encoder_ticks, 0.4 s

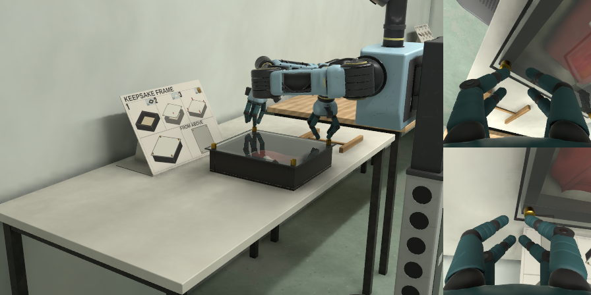R joints 71 19 -67 70 60 -89 -55, 601 -95 923, 20 4 -98, -17 99 1, 23, tips 19 -20 131, 19 19 131, -19 10 131, -19 -10 131. L joints 84 11 -94 119 73 -81 -36, 295 -76 922, 11 -17 -98, 82 57 -1, 22, tips 19 20 131, 19 -18 130, -19 -26 131, -19 26 131. Torso joints 694. Base. Camera -462 1672 1446, 54 -79 -30, -82 -57 0
2852,2263,1288,2840,2735,1041,1426,23,19,-20,131,19,19,131,-19,10,131,-19,-10,131,3000,2168,976,3403,2876,1126,1643,22,19,20,131,19,-18,130,-19,-26,131,-19,26,131,694,0,0,2048

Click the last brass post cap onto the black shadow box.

2847,2261,1281,2837,2727,1048,1426,31,18,-20,131,19,27,134,-19,10,131,-19,-9,131,2999,2169,969,3402,2865,1129,1643,30,19,20,131,19,-27,133,-19,-26,131,-19,26,131,693,0,0,2048
